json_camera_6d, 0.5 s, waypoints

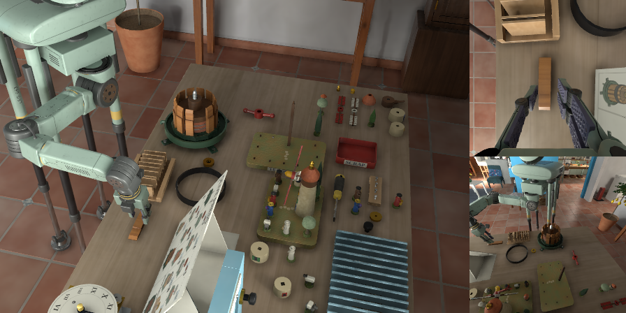R -291 174 1585, 2 53 85, 98 17 -14, 36. Base. Camera 1251, 2 -75 -66
{"arm": {"position": [-0.291, 0.174, 1.585], "rotation": [0.219, -0.827, 0.517, 0.976, 0.173, -0.136], "gripper": 0.036}, "base": [0.000, 0.000, 0.000]}

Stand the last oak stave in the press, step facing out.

{"arm": {"position": [-0.299, 0.200, 1.602], "rotation": [0.224, -0.822, 0.524, 0.974, 0.169, -0.151], "gripper": 0.036}, "base": [0.000, 0.000, 0.000]}
